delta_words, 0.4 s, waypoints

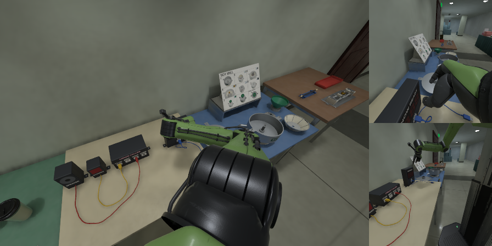R -1 574 533, -16 84 53, 92 -8 39, 26, tips 15 19 124, 15 76 126, 6 44 74, -10 40 66. Base. Head -60 47. Camera 835, 0 73 69, 100 0 0

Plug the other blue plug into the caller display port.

R right 59 down 101 near 45 tipnear 19 cw 6 tipright 14 open 1t500500500i500499500m500501499r500500500 B500500500
